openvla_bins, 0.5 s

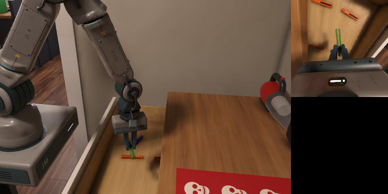R -53 171 864, 0 89 46, -96 12 -24, 13. Camera 1404, 0 -89 -46

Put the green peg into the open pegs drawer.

121 203 168 128 128 128 0
